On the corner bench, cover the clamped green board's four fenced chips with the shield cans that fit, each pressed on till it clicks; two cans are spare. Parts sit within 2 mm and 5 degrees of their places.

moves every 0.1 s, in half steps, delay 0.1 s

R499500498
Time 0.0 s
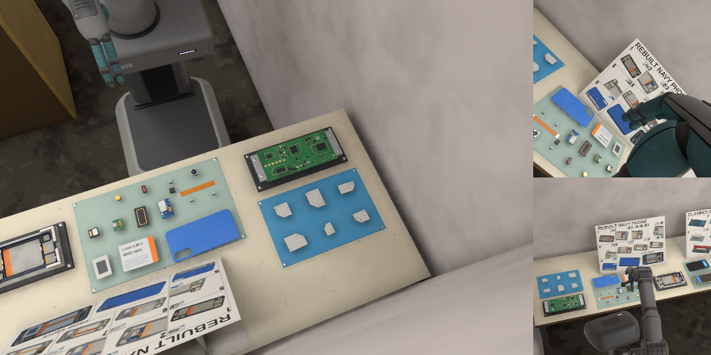C567 R445637363500600500530500405081t513490603i518589604m503590605e420600463

Rm500499500
Ri498500500m500484499
Ri496500500m500463488
Ri496500500m501452468
Ri497500500m502463463
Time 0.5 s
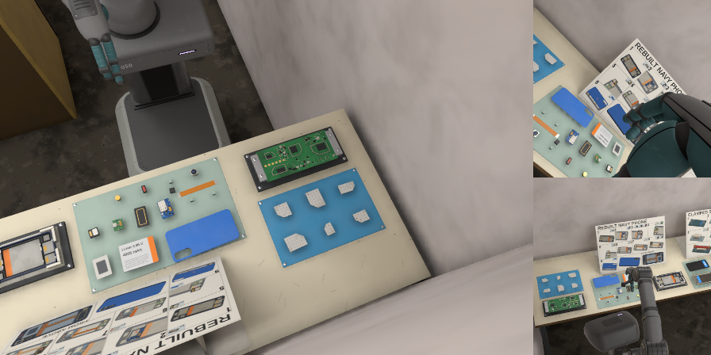C567 R445637363500600500530500405074t513490603i515589604m503564600e420600463

Rm502482472
hold
Rm500498494
Rm500500495
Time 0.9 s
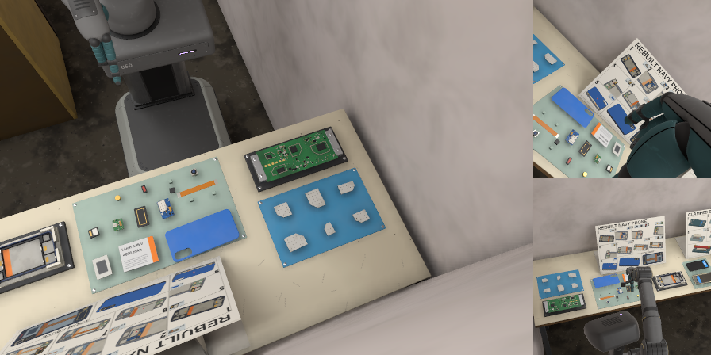C567 R445637363500600500530500405060t513490603i513589604m505536567e420600463

R510506497499494498500t500506501i499495501
R527514496496484497500t500511501i499489501
R552528492492468493500t500512501i500488501
R580544490487450491500t500513500i500487500
